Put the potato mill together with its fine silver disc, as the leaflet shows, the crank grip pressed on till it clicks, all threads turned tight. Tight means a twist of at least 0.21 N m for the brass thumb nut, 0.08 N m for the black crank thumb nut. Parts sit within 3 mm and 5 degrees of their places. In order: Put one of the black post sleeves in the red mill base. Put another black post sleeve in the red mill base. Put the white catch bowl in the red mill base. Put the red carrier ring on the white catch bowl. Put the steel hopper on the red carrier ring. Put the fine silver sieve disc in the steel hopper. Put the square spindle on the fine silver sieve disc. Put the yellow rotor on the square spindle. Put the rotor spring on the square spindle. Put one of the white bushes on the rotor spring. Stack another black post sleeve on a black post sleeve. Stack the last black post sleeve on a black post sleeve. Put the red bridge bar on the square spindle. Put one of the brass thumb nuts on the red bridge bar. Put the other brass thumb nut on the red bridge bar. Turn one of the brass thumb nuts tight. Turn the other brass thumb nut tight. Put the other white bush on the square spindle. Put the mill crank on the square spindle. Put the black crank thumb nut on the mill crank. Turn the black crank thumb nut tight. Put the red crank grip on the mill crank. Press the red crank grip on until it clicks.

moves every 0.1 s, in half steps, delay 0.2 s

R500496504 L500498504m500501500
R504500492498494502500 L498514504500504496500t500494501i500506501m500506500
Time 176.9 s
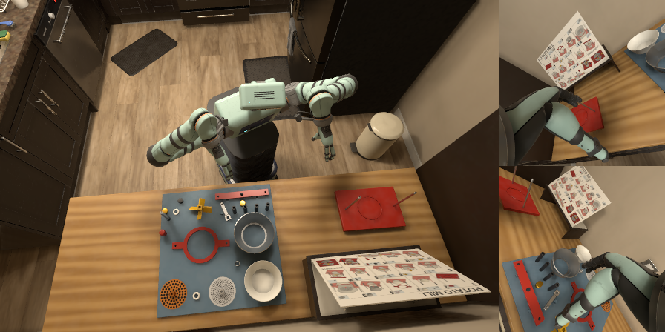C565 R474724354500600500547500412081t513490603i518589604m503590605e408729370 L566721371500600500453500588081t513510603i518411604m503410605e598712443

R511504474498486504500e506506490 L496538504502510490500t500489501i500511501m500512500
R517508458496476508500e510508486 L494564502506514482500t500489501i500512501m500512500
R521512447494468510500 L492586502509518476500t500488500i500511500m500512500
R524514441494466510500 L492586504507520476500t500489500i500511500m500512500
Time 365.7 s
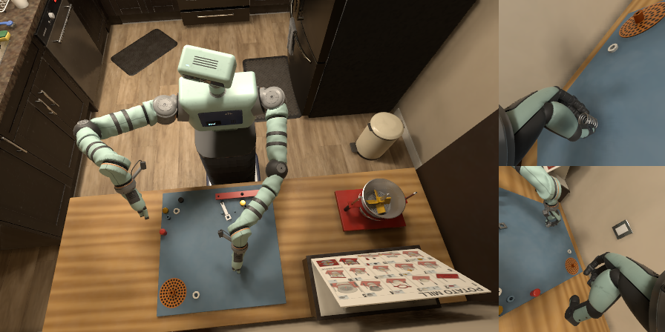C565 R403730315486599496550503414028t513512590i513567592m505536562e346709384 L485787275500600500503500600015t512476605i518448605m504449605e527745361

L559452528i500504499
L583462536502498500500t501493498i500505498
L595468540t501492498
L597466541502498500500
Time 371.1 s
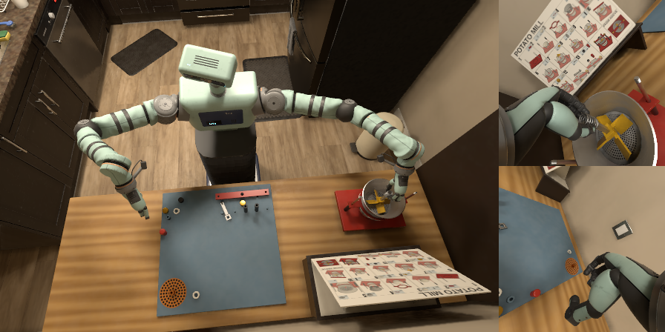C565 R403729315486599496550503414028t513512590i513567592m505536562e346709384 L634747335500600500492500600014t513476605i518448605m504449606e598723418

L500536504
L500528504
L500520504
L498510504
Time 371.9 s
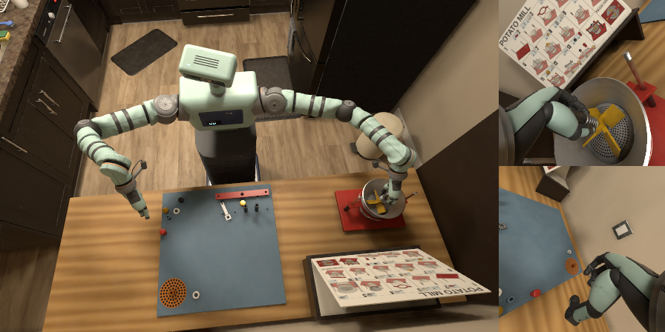C565 R403729315486599496550503414028t513512590i513567592m505536562e346709384 L635758335500600500492500600014t513476605i518448605m504449606e599727421

Lt501496499i500503499m500501500
Lt500499500i500501500m500501500
Lt500501500i500499500m500499500
Lt500502500i500498500m500498500
Lt500502500i500498500m500497500
Lt500503500i500497500m500497500
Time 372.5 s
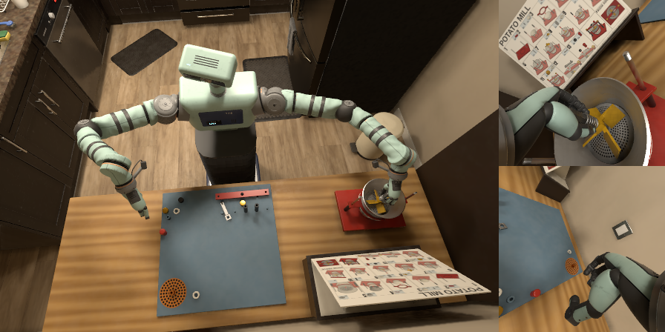C565 R403729315486599496550503414028t513512590i513567592m505536562e346709384 L635758335500600500492500600017t513477605i518447605m504449606e599727421

Lt500507500i500492500m500490500
Lt500505500
hold
hold
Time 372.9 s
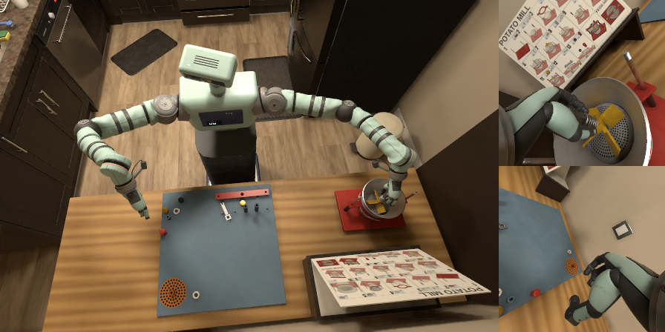C565 R403729315486599496550503414028t513512590i513567592m505536562e346709384 L635758335500600500492500600027t513482605i518442605m504442606e599727421

hold
hold
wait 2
L498488502
L498472502
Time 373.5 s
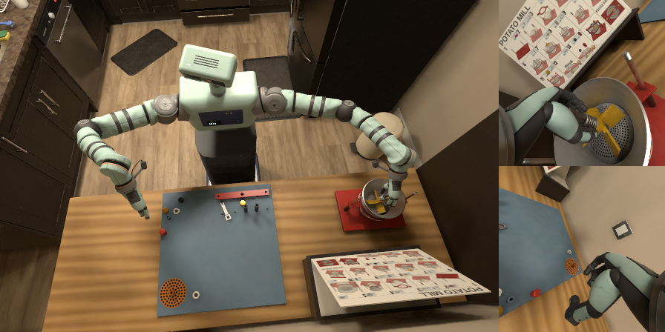C565 R403729315486599496550503414028t513512590i513567592m505536562e346709384 L635758335500600500492500600033t513484605i518438605m504438606e599727421

L498450502
L498430502
L498414504
L496408504
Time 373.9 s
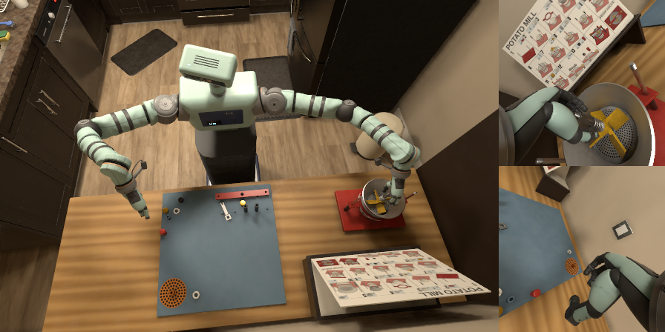C565 R403729315486599496550503414028t513512590i513567592m505536562e346709384 L635749335500600500492500600033t513484605i518438605m504438606e598724418

L486414510
L471424519
L463446527
L463474527
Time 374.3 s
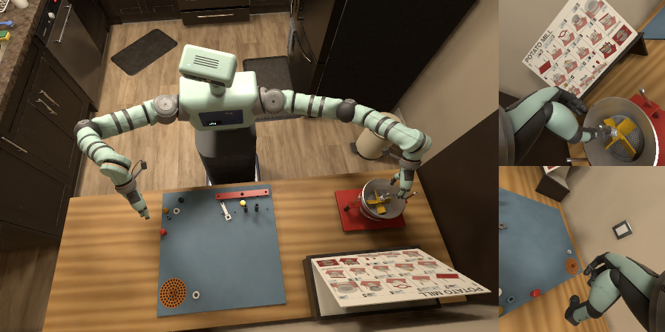C565 R403729315486599496550503414028t513512590i513567592m505536562e346709384 L632731337500600500492500600033t513484605i518438605m504438606e597717416

L471492521
L486498510
hold
hold
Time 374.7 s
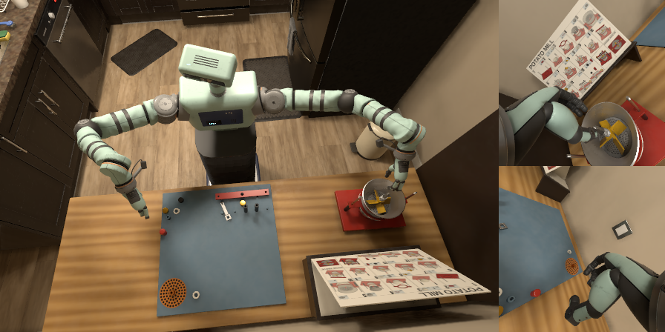C565 R403729315486599496550503414028t513512590i513567592m505536562e346709384 L627728341500600500492500600033t513484605i518438605m504438606e598714424

hold
Li499498500m500501499
L498496506t500506500i499492501m500509494
Lt500516501i497482501m500519483
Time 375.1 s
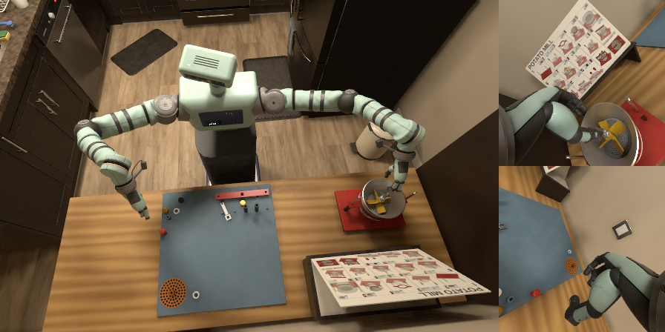C565 R403729315486599496550503414028t513512590i513567592m505536562e346709384 L627728341500600500492500600033t513484605i518437605m504438605e598714423

Lt500523499i496477499m501523467
Lt500521497i496481497m502516464
Lt500513497m501506476
hold
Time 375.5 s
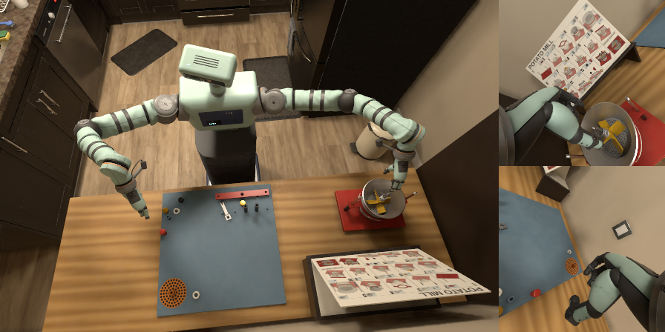C565 R403729315486599496550503414028t513512590i513567592m505536562e346709384 L627728341500600500492500600056t513506604i514413605m505463569e598714424

Lm500501496
Lm500501498
hold
hold
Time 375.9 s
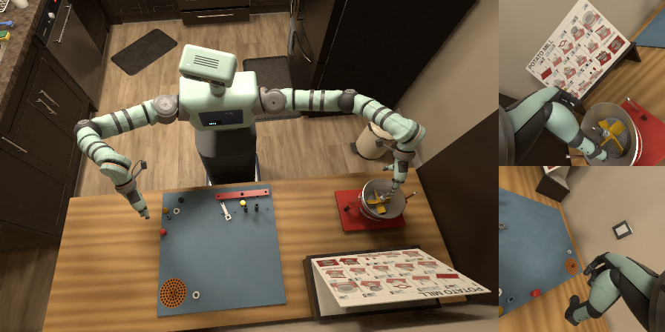C565 R403729315486599496550503414028t513512590i513567592m505536562e346709384 L627728341500600500492500600059t513510603i513413604m505464562e598714424

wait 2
B500500499
B500499493
B501498483
B501498472
B501497462
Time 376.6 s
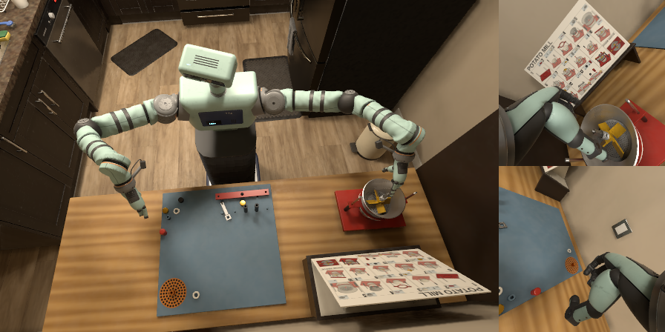C565 R400729316486599496548503412028t513512590i513567592m505536562e344709387 L624728337500600500495500600060t513510603i513412604m505464562e597714420

B502496453
B503495446
B502494438
B502493432
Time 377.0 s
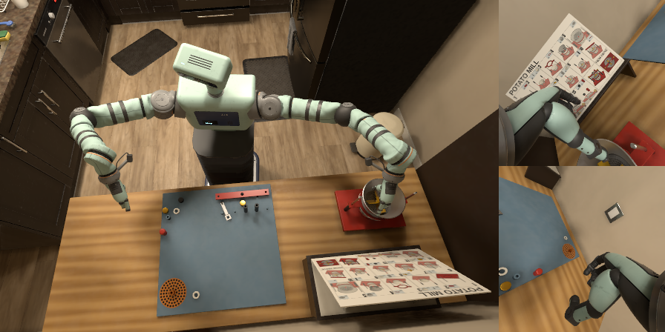C565 R381729325486599498536503407028t513512590i513567592m505536562e335709403 L605728315500600500509500600060t513510603i513412604m505464562e590714401

B503493427
B503493423
B503493422
B503493423
